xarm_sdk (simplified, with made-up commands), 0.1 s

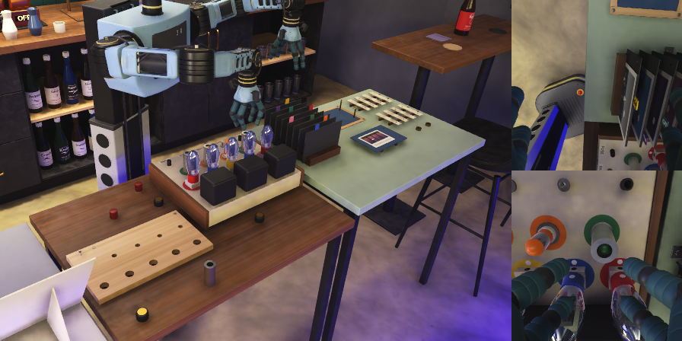R 372 67 189, 7 -2 -100, 42 91 1, 41, tips 18 -29 131, 19 28 131, -19 28 131, -19 -28 131. L 372 400 305, 0 0 -100, 93 -37 0, 112, tips 19 66 131, 19 -66 131, -19 -66 131, -19 66 131. Base. Camera 971 -1296 952, -32 78 -54, 91 41 7
right.set_servo_cartesian([371.5, 67.3, 189.3, 179.5, 4.0, 154.9])
right.set_gripper_position(315)
right.move_thumb(18.5, -29.1, 131.3)
right.move_index(18.6, 28.5, 131.1)
right.move_middle(-18.6, 28.2, 131.2)
right.move_ring(-18.6, -27.9, 131.4)
left.set_servo_cartesian([371.9, 400.4, 304.8, -180.0, 0.1, 68.0])
left.set_gripper_position(850)
left.move_thumb(18.6, 66.1, 131.0)
left.move_index(18.6, -66.1, 131.0)
left.move_middle(-18.6, -66.1, 131.0)
left.move_ring(-18.6, 66.1, 131.0)
base.move(0.0, 0.0, 0.0)

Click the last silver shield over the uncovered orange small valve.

right.set_servo_cartesian([372.3, 13.3, 223.9, 179.9, 4.4, 155.0])
right.set_gripper_position(330)
right.move_thumb(18.5, -29.9, 131.2)
right.move_index(18.6, 29.9, 131.0)
right.move_middle(-18.6, 29.5, 131.1)
right.move_ring(-18.6, -29.3, 131.3)
left.set_servo_cartesian([371.8, 400.1, 304.7, -179.9, 0.1, 68.0])
